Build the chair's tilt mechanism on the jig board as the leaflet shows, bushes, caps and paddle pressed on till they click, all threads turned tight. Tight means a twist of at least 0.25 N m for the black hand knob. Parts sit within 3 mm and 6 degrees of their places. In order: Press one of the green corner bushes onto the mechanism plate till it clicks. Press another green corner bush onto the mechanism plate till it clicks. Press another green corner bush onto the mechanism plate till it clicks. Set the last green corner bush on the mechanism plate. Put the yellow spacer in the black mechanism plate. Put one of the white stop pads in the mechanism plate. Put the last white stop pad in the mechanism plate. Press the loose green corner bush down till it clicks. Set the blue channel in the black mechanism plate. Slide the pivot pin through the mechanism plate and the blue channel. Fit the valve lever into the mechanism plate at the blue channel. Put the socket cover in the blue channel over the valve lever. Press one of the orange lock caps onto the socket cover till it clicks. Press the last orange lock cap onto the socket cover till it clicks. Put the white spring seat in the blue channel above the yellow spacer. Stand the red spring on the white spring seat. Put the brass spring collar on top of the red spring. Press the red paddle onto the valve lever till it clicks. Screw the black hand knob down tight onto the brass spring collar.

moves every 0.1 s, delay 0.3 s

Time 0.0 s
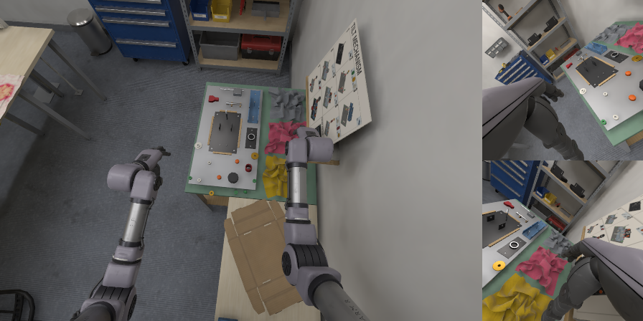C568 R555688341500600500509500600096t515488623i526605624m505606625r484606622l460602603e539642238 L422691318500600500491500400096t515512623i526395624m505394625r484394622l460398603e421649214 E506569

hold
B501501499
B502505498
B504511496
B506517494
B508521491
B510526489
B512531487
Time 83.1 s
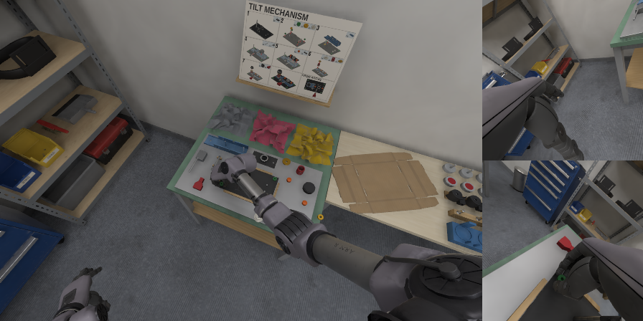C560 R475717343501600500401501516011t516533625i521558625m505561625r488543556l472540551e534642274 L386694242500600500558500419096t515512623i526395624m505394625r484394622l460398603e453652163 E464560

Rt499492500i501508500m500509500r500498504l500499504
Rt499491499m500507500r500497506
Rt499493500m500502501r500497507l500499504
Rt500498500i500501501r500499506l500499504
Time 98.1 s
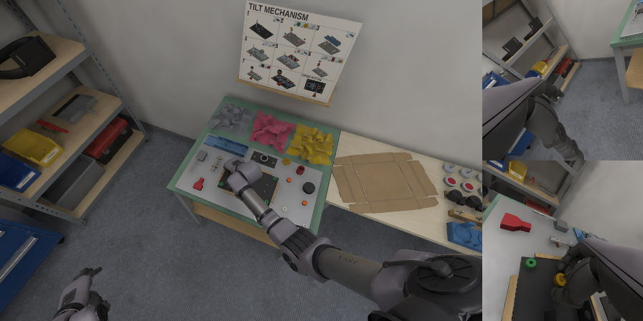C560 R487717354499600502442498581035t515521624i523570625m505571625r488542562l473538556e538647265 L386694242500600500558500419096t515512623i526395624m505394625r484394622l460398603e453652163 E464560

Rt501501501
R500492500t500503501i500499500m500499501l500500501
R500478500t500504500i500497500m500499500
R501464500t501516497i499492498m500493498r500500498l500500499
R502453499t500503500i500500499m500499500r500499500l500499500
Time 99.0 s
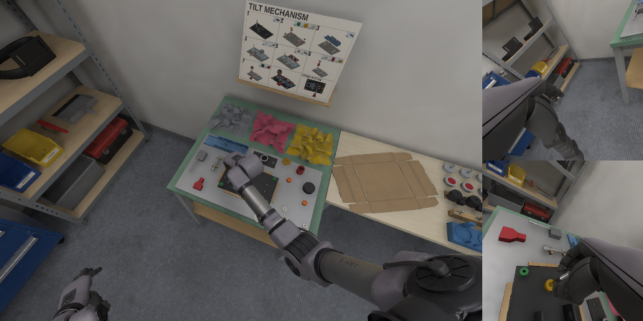C560 R488703353499600502442497581021t516530623i522565624m505566624r489540565l473538559e540649262 L386694242500600500558500419096t515512623i526395624m505394625r484394622l460398603e453652163 E464560

R543512472
R543514472
R543514472
R543514472
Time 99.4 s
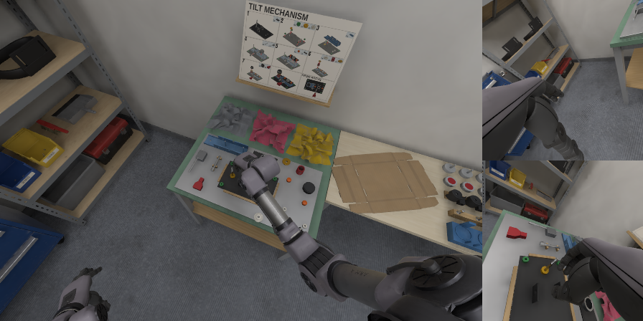C560 R501695345499600502442497582030t515524625i522569625m505569625r489540566l473538560e552653252 L386694242500600500558500419096t515512623i526395624m505394625r484394622l460398603e453652163 E464560

R542514472
R543515472
R542514473
R541514473
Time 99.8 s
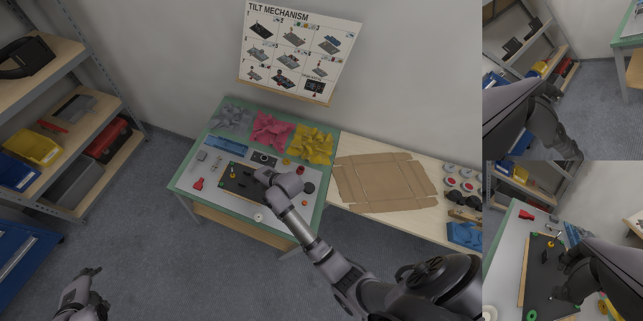C560 R520701332499600502442497581030t515524625i522569625m505569625r489540566l473538560e572653240 L386694242500600500558500419096t515512623i526395624m505394625r484394622l460398603e453652163 E464560

R535513477
R527513482
R516509490
R506504496
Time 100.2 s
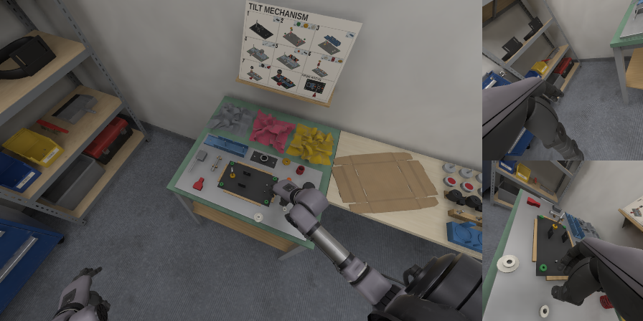C560 R538707320499600502442497581030t515524625i522569625m505569625r489540566l473538560e593647230 L386694242500600500558500419096t515512623i526395624m505394625r484394622l460398603e453652163 E464560

R501501499
hold
hold
hold
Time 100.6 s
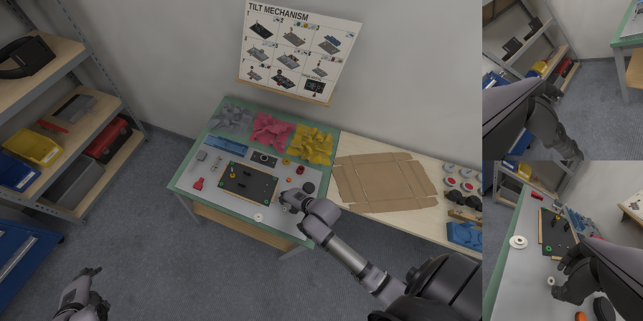C560 R546711315499600502442497581030t515524625i522569625m505569625r489540566l473538560e601643227 L386694242500600500558500419096t515512623i526395624m505394625r484394622l460398603e453652163 E464560

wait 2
R497508499
R494516498
R495517498
R498513499
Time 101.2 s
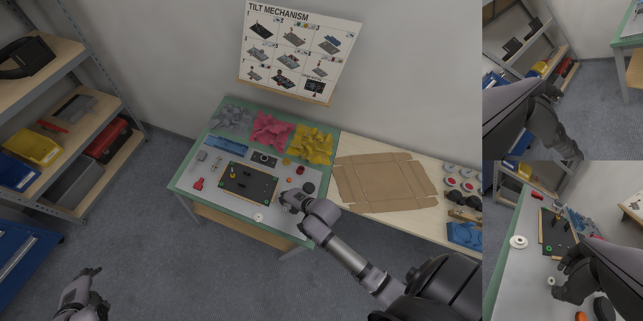C560 R546712315499600502442498581030t515524625i522569625m505569625r489540566l473538560e601643227 L386694242500600500558500419096t515512623i526395624m505394625r484394622l460398603e453652163 E464560

R500507501
hold
hold
R500501499
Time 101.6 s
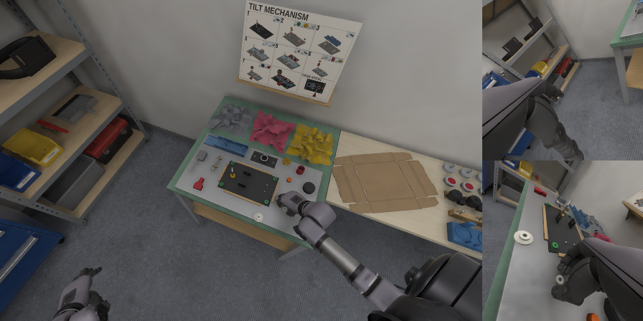C560 R544718314499600502442498581030t515524625i522569625m505569625r489540566l473538560e596645226 L386694242500600500558500419096t515512623i526395624m505394625r484394622l460398603e453652163 E464560

Rt500503499i500499500m500499500
Rt500506500i500495500m500496500
Rt500510500i499492500m500492500
Rt500511500i499490500m500490500
Rt501504499i500498500m500499500l500500499
Rt501508498i500496499m500496499r500500498l500500498
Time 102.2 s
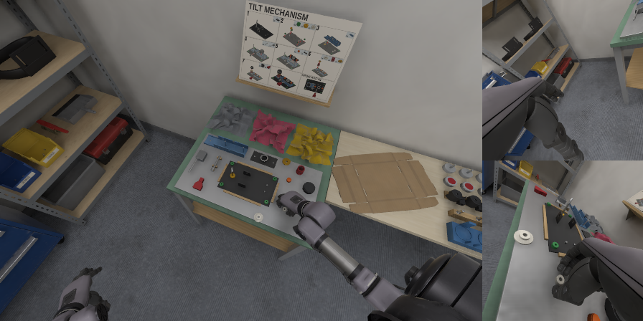C560 R544718314499600502442498581025t515527624i522567625m505567625r489540566l473538560e596645226 L386694242500600500558500419096t515512623i526395624m505394625r484394622l460398603e453652163 E464560

Rt502513496i500494498m500495498r500500497l500500497
Rt501513496i499493498m500493498
R499498502t501510497m500495498r500500497l500500498
R495490508t500507498i500496499r500500497l500500498
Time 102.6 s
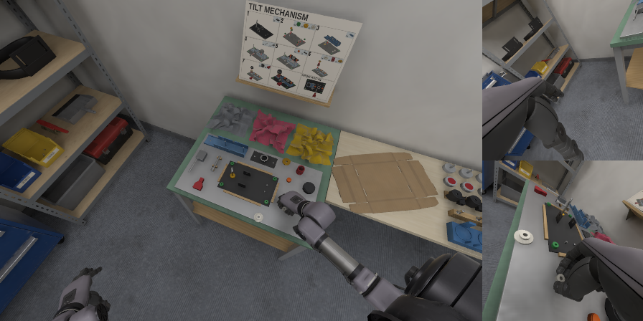C560 R544718314499600502442498581012t515534624i522561625m505561625r489540565l473538558e596645226 L386694242500600500558500419096t515512623i526395624m505394625r484394622l460398603e453652163 E464560

R490482517l500500498
R482484531r500500497l500500498
R474491542l500500498
R471497546
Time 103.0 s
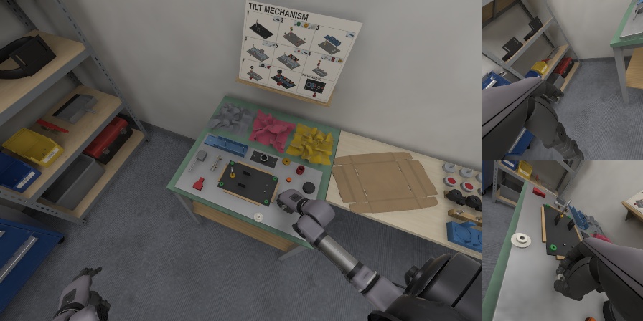C560 R543716316499600502442498582010t515535624i522560625m505561625r489540561l473538556e595646227 L386694242500600500558500419096t515512623i526395624m505394625r484394622l460398603e453652163 E464560

R473500542t501509497r500501498l500501498
R479503534t501511497i500495499m500494498
R485505524t501512496i500494498r500501498l500501498
R492504512r500501499l500501499
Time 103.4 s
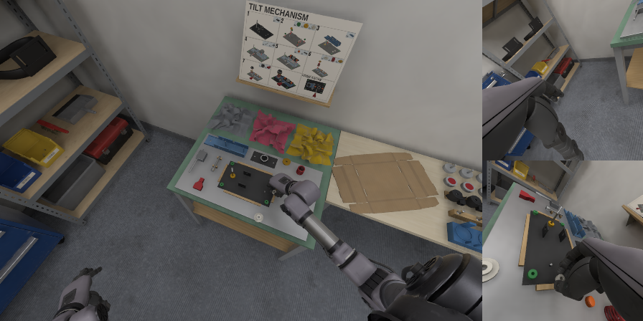C560 R532712334499600502442498581010t515535624i522560625m505561625r489540559l473538554e586650240 L386694242500600500558500419096t515512623i526395624m505394625r484394622l460398603e454652163 E464560

R498501503t501510497r500501499l500501499
Rt501508498i500496499r500501499l500501499
Rl500501499
Rm500495498
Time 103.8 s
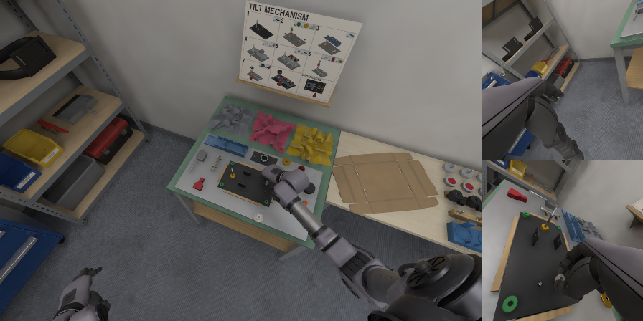C560 R527714343499600502442498581009t515535624i522559625m505561625r488542556l473539552e576652250 L386694242500600500558500419096t515512623i526395624m505394625r484394622l460398603e454652163 E464560

Rt501509497
R500500500
hold
hold
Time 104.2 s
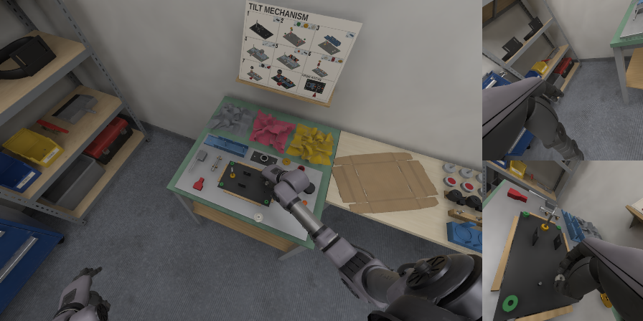C560 R527714342499600502442498581010t515535624i522559625m505560625r488543556l472540551e576652250 L386694242500600500558500419096t515512623i526395624m505394625r484394622l460398603e453652163 E464560

R501502499
R501503497
R501503497
R500503499
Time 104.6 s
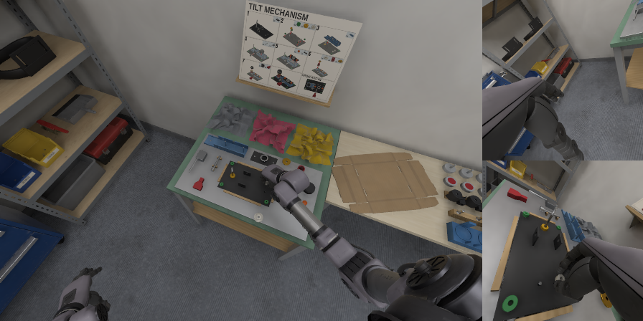C560 R527714342499600502442498581010t515535624i522559625m505560625r488543556l472540551e576652250 L386694242500600500558500419096t515512623i526395624m505394625r484394622l460398603e453652163 E464560

R500504500
R500504500
hold
hold
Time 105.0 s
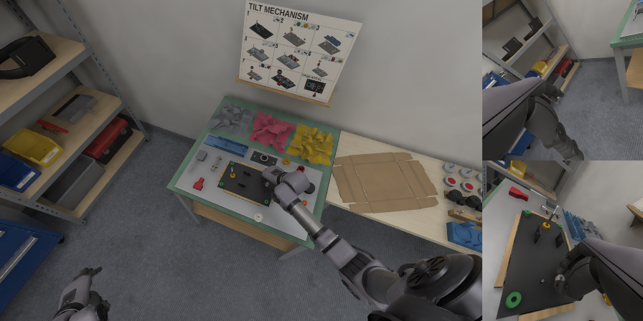C560 R527715342499600502442498581010t515535624i522559625m505560625r488543556l472540551e576652250 L386694242500600500558500419096t515512623i526395624m505394625r484394622l460398603e453652163 E464560

hold
R500502500
R500503500
R500502500
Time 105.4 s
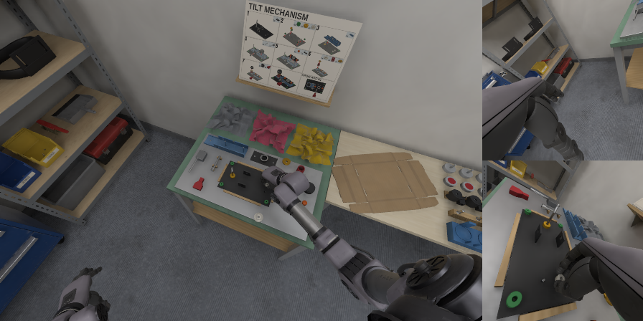C560 R527716342499600502442498581010t515535624i522559625m505560625r488543556l472540550e576652250 L386694242500600500558500419096t515512623i526395624m505394625r484394622l460398603e453652163 E464560

hold
hold
Rt500504499i500498499m500497499
Rt500501500i500499500m500499500
Rt500499500i500501500m500501500
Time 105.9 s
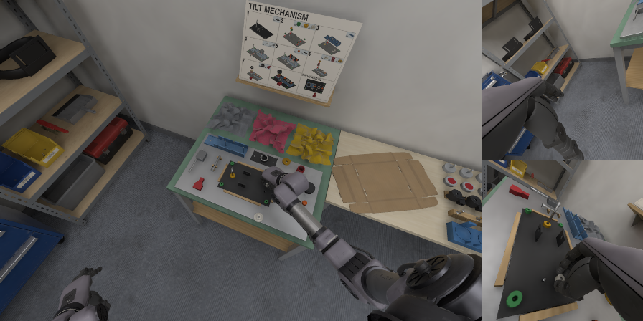C560 R527717342499600502442498581010t515535624i522559625m505560625r488543556l472540550e576652250 L386694242500600500558500419096t515512623i526395624m505394625r484394622l460398603e453652163 E464560

Ri500501500
Rt500499500i500502500m500501500
Rm500502500
Rt500495500i500505500m500505500r500500501
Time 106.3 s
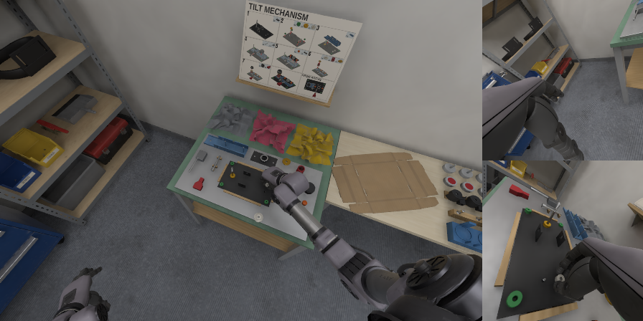C560 R527717342499600502442498581012t515533624i522560625m505561625r488543556l472540550e576652250 L386694242500600500558500419096t515512623i526395624m505394625r484394622l460398603e453652163 E464560

Rt500494500i501506500m500506500r500498505l500499504
Rm500504500r500499505l501498506
Rr500499505l501498506
Rr500499505l500499505
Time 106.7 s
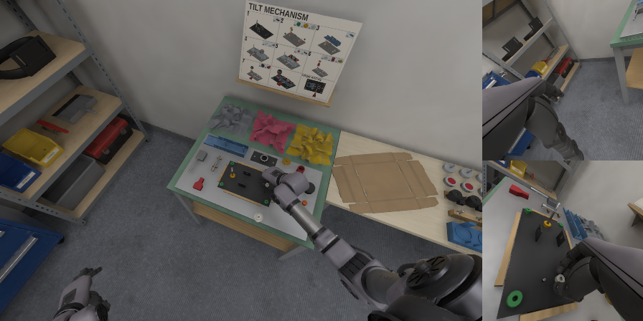C560 R527717342499600502442498581018t515531624i522563625m505565625r488543556l472540551e576652250 L386694242500600500558500419096t515512623i526395624m505394625r484394622l460398603e453652163 E464560

Rr500499505
Rl500500502
Rr500500502
hold
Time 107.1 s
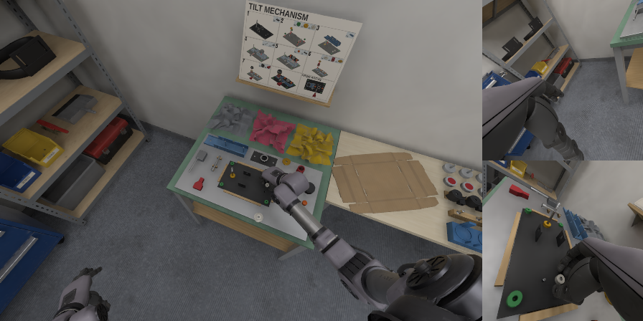C560 R527717342499600502442498581025t515527624i522567625m505568625r489540563l473538558e576652250 L386694242500600500558500419096t515512623i526395624m505394625r484394622l460398603e453652163 E464560

hold
R506491492t500498500i500502500m500502500
R515484483
R526487471
R533494462
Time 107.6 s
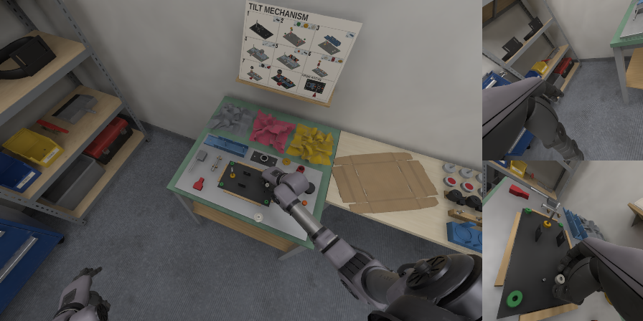C560 R527717341499600502442498581026t515527624i522567625m505568625r489540566l473538559e576652250 L386694242500600500558500419096t515512623i526395624m505394625r484394622l460398603e453652163 E464560

R535498458
R536498457
R536498459
R537498458
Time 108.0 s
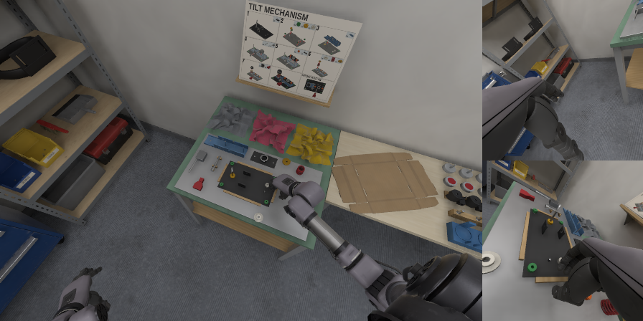C560 R539712328499600502442498582029t515525624i522569625m505570625r489540566l473538559e589649239 L386694242500600500558500419096t515512623i526395624m505394625r484394622l460398603e453652163 E464560

R535498459
R533499461
R527501468
R519503477
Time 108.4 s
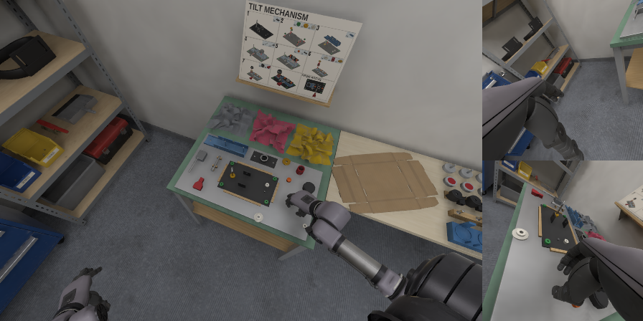C560 R554711310499600502442497582029t515525624i522569625m505570625r489540566l473538559e608638226 L386694242500600500558500419096t515512623i526395624m505394625r484394622l460398603e453652163 E464560

R509503489
R503502496
hold
R500500500
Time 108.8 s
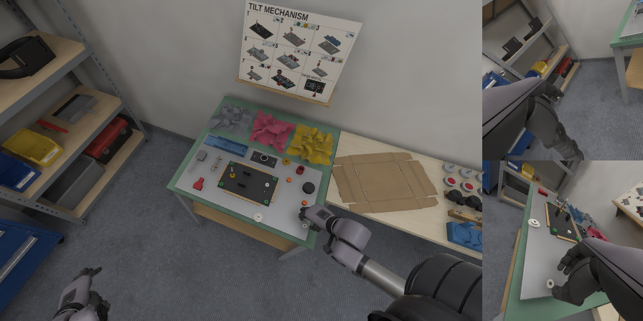C560 R565711297499600502442498581029t514525624i522569625m505570625r489540566l473538559e620627218 L386694242500600500558500419096t515512623i526395624m505394625r484394622l460398603e453652163 E464560

hold
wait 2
R497508499
R495516499
R495517499
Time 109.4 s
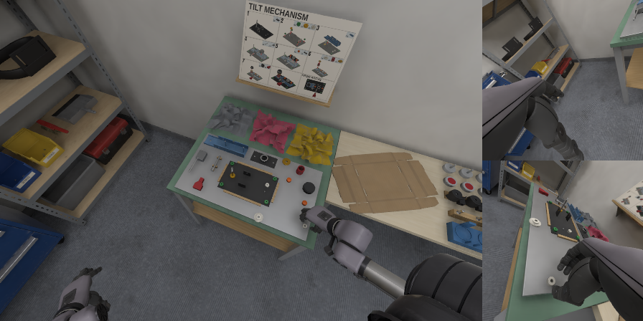C560 R565711297499600502442498581029t514525624i522569625m505570625r489540566l473538559e620626217 L386694242500600500558500419096t515512623i526395624m505394625r484394622l460398603e453652163 E464560

R498513499
R500507500
hold
hold
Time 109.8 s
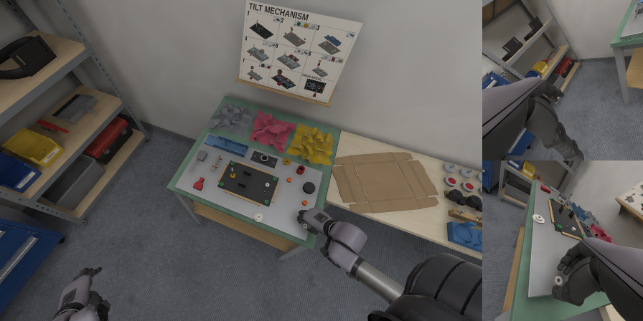C560 R563717297499600502442498581029t514525624i522569625m505570625r489540566l473538559e616630216 L386694242500600500558500419096t515512623i526395624m505394625r484394622l460398603e454652163 E464560

Rt500502500i500498500m500498500
Rt500506500i499495500m500494500
Rt500509500i499491500m500491500
Rt500511500i499494500
Rt500504500i499494500m500494500
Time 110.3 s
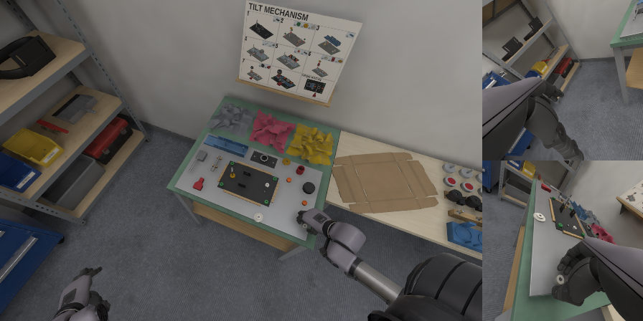C560 R563718297499600502442498582029t515525624i522568625m505569625r489540566l473538559e614631215 L386694242500600500558500419096t515512623i526395624m505394625r484394622l460398603e453652163 E464560

Rt500504500i500496500m500496500
Rt501503499i500498499m500498499
Rt501509497i500496498m500496498r500500498l500500498
Rt502515495i500495498m500494497r500500497
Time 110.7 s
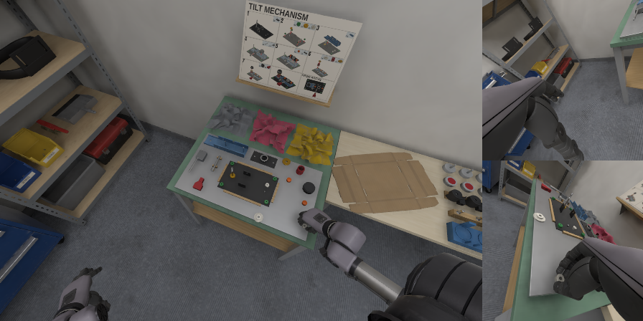C560 R563718297499600502442498581013t515533625i522561626m505561626r489540566l473538559e614631215 L386694242500600500558500419096t515512623i526395624m505394625r484394622l460398603e453652163 E464560

Ri500494498m500494497l500500497
R498499501t501511496r500500497
R491494508t501508498i500495499r500500497l500500498
R482489517l500500498
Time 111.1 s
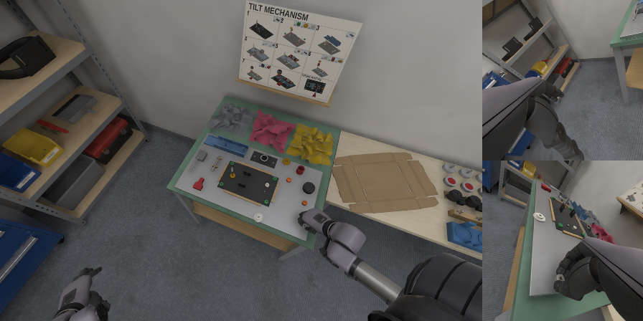C560 R564718297499600502442498581010t515535624i522560625m505560625r489540564l473538557e614631215 L386694242500600500558500419096t515512623i526395624m505394625r484394622l460398603e453652163 E464560

R473490527m500495498r500500497l500500498
R467494532t501510497l500501498
R462496535
R463497535r500501498l500501498
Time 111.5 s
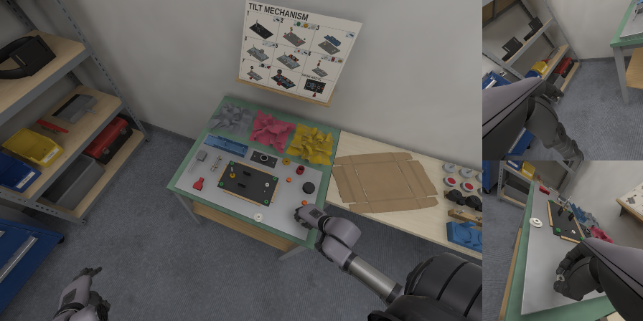C560 R558715302499600502442498581010t515534624i522559625m505559625r489540560l473538555e612633217 L386694242500600500558500419096t515512623i526395624m505394625r484394622l460398603e453652163 E464560

R463497535
R464497535
R464498534r500501499l500501499
R467499532
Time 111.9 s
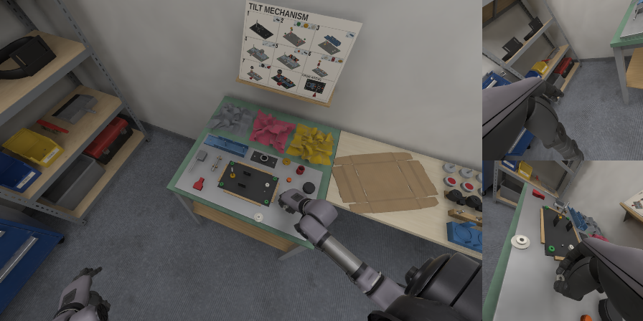C560 R542714317499600502442498581010t515534624i522559625m505560625r488541558l473539553e598645227 L386694242500600500558500419096t515512623i526395624m505394625r484394622l460398603e454652163 E464560

R473501526
R481502518t500509497r500501499
R490502509
hold
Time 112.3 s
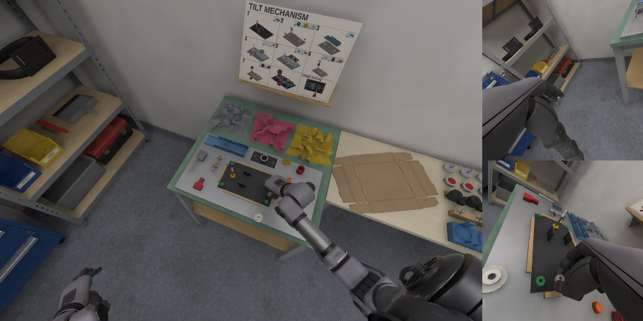C560 R528713331499600502442498581010t515534624i522559625m505560625r488542557l472540551e580652238 L386694242500600500558500419096t515512623i526395624m505394625r484394622l460398603e454652163 E464560

R500501500
hold
R500500500
hold
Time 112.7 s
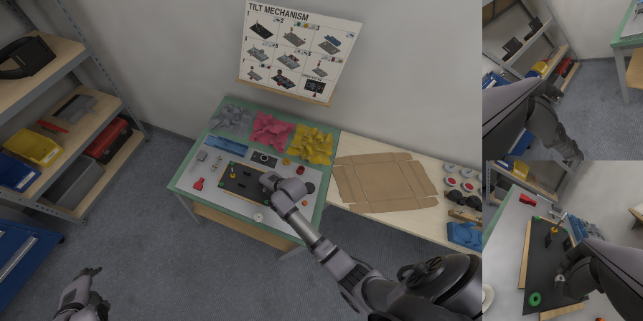C560 R524714334499600502442498581010t514534624i521559625m505560625r488543556l472540551e574653243 L386694242500600500558500419096t515512623i526395624m505394625r484394622l460398603e453652163 E464560

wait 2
R501501499
R502503498
R502504498
R500503500
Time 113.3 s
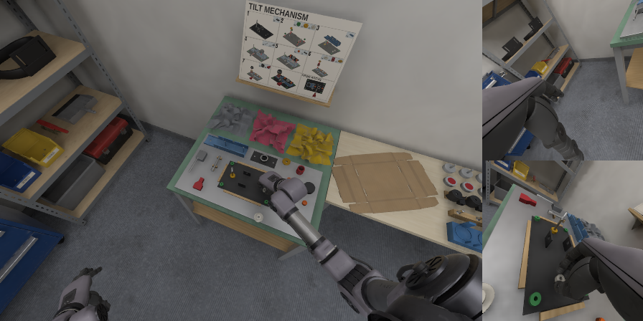C560 R524714335499600502442498581010t514534624i521559625m505560625r488543556l472540551e574653243 L386694242500600500558500419096t515512623i526395624m505394625r484394622l460398603e453652163 E464560

R500503500
R500504500
hold
hold
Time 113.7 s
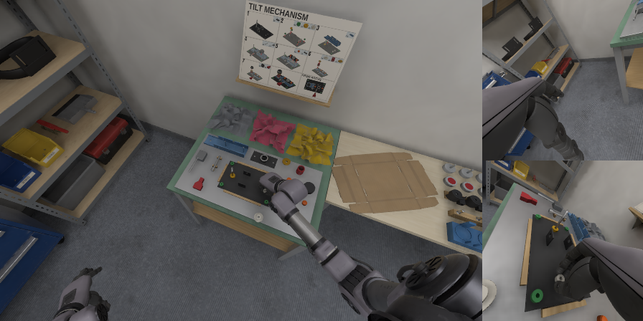C560 R524715334499600502442498581010t514534624i521559625m505560625r488543556l472540551e574653242 L386694242500600500558500419096t515512623i526395624m505394625r484394622l460398603e453652163 E464560

hold
R500502500
R500503500
R500502500
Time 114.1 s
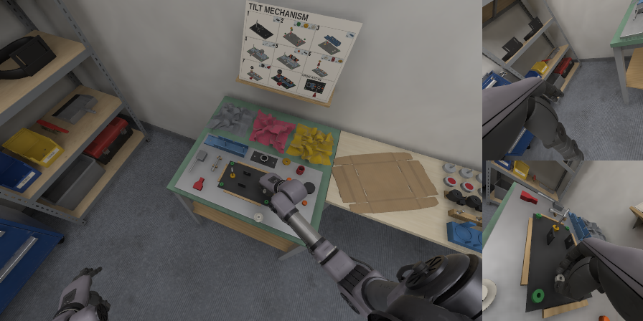C560 R524716334499600502442498581010t514534624i521559625m505560625r488543556l472540551e574653242 L386694242500600500558500419096t515512623i526395624m505394625r484394622l460398603e453652163 E464560

hold
hold
Rt501507499i500497499m500496499
Rt500502500i500499500m500499500
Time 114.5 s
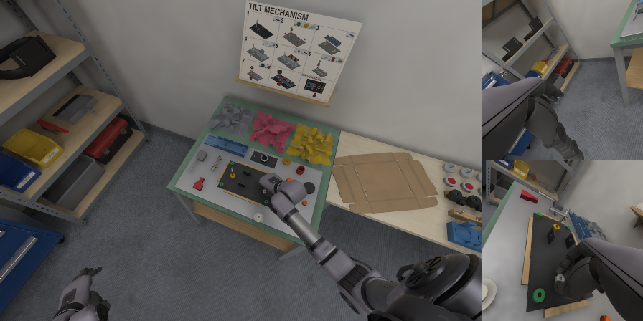C560 R524717334499600502442498581010t514534624i521559625m505560625r488543556l472540551e574653242 L386694242500600500558500419096t515512623i526395624m505394625r484394622l460398603e453652163 E464560

Rt500499500i500501500m500501500
hold
Ri500501500
Rt500499500i500501500m500501500
Rt500497500i500503500m500503500
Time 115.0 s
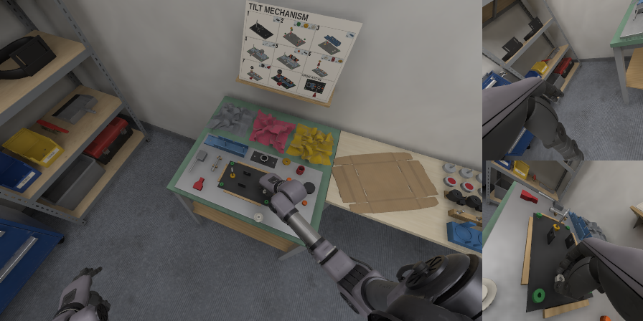C560 R524717334499600502442498581012t514533625i522560626m505561626r488543556l472540551e574653242 L386694242500600500558500419096t515512623i526395624m505394625r484394622l460398603e453652163 E464560

Rt501493500i501507500m500507500r500499503l500499502
Rm500505500r500499505l500499504
Rt501496500r500499505l500499504
Rr500499506l500499505
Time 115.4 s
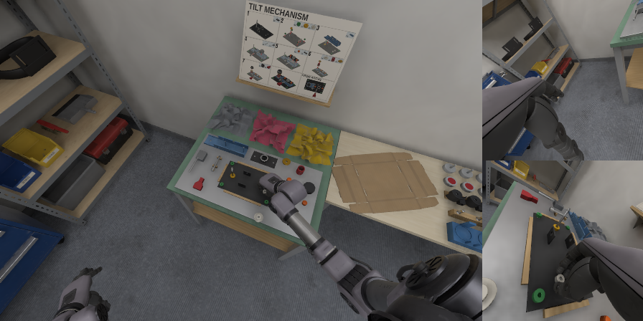C560 R524717334499600502442498581015t514532624i522561625m505562626r488543556l472540551e574653242 L386694242500600500558500419096t515512623i526395624m505394625r484394622l460398603e453652163 E464560

Rr500499505l500499504
Rr500499504l500499503
hold
Rl500500501
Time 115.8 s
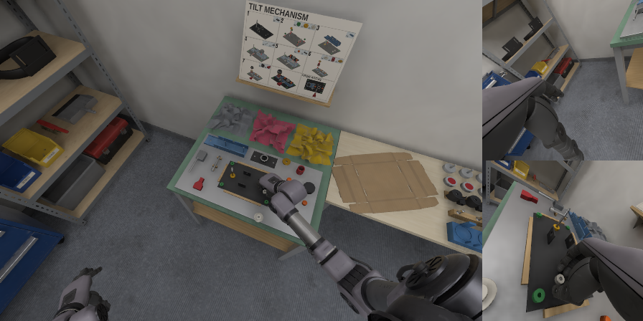C560 R524717334499600502442498581026t515526624i522568626m505567626r488541562l473539556e574653242 L386694242500600500558500419096t515512623i526395624m505394625r484394622l460398603e453652163 E464560

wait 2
R500485500
R500469500r500500501
R501457500t500501500
R500452500
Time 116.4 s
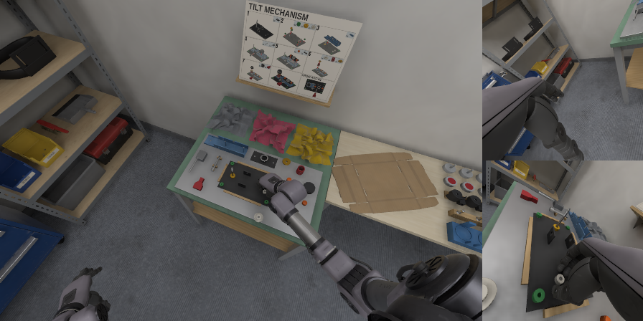C560 R524717334499600502442498581026t515526624i522568626m505567626r489540565l473538559e574653242 L386694242500600500558500419096t515512623i526395624m505394625r484394622l460398603e453652163 E464560

R500454501
R500463500
R500478500
R500492500
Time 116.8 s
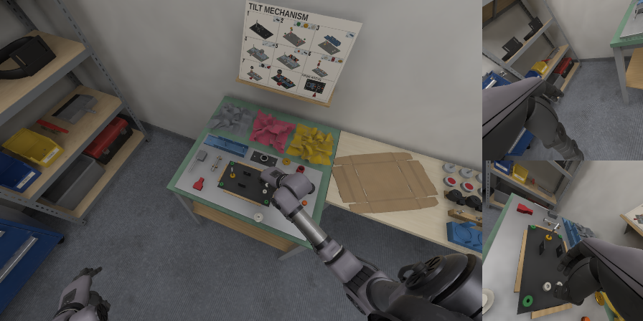C560 R524700334499600502442497581026t515526624i522568626m505567626r489540566l473538559e578652242 L386694242500600500558500419096t515512623i526395624m505394625r484394622l460398603e453652163 E464560

hold
hold
hold
B507503500
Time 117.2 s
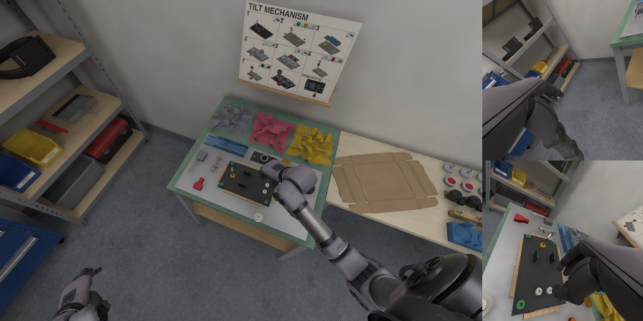C560 R524690334499600502442498582026t515527624i522568626m505567626r489540566l473538559e580652244 L386694242500600500558500419096t515512623i526395624m505394625r484394622l460398603e453652163 E464560

B518509500
B531516500
B542522500
B550526500
B554528500
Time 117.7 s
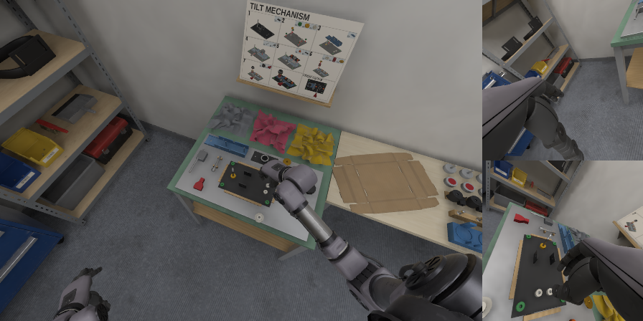C560 R526690336499600502443498582026t515527624i522568626m505567626r489540566l473538559e580652246 L386694245500600500558500418096t515512623i526395624m505394625r484394622l460398603e453652166 E464560

B554528500
B549526500
R502501499500500500500 B543523500
B533517500
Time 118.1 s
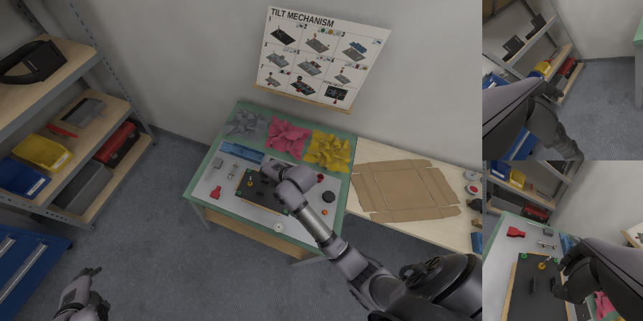C560 R520686338499600502444498583026t515527624i522568626m505567626r489540566l473538559e574648247 L380690249500600500556500417096t515512623i526395624m505394625r484394622l460398603e446648168 E464560

B522511500
hold
hold
hold
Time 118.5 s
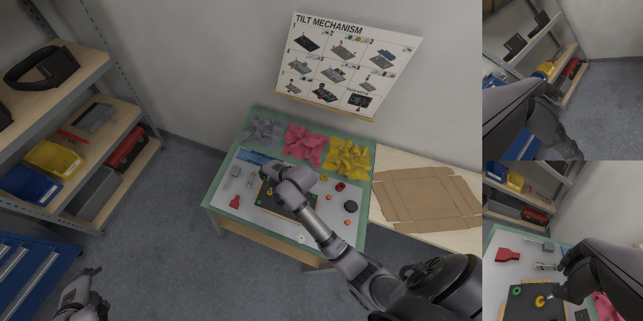C560 R521687336498600502442497581026t515527624i522568626m505567626r489540566l473538559e577649246 L382691245500600500558500419096t515512623i526395624m505394625r484394622l460398603e451649165 E464560

hold
hold
hold
hold
